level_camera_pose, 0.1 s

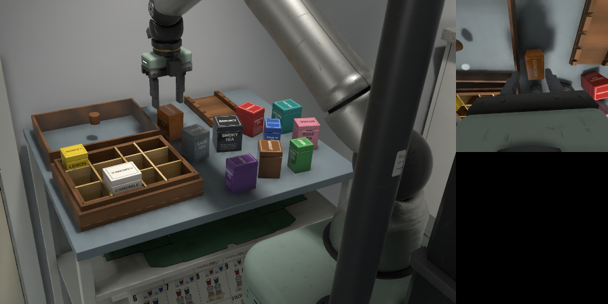R -125 522 1141, 0 100 -1, 82 0 57, 55. Base. Camera 620, 2 50 87, 100 -4 0
R469631535500600499582500557055 B500500500

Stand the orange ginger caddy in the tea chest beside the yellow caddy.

R470632537500600500582500557055
